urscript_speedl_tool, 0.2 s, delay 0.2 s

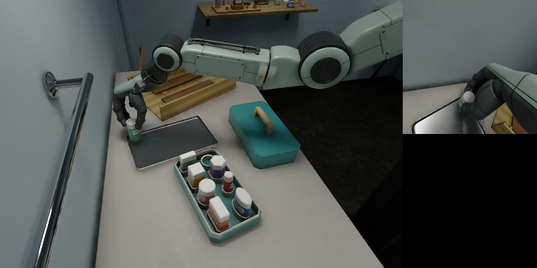R -211 469 569, -9 98 -15, -86 0 50, 26, tips 19 31 148, 30 75 150, 7 77 149, -13 49 75. Base. Camera 553, 0 67 74, 100 0 0

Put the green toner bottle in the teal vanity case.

speedl(in_tool([-0.009, -0.153, -0.035, 0.00, 0.00, -0.10]), a=5)
rq_move(231)
set_thumb([0.002, 0.026, -0.011])
set_index([-0.003, -0.010, -0.005])
set_middle([0.001, -0.015, -0.005])
set_ring([0.000, 0.003, -0.010])
set_base([0.000, 0.000, 0.00])
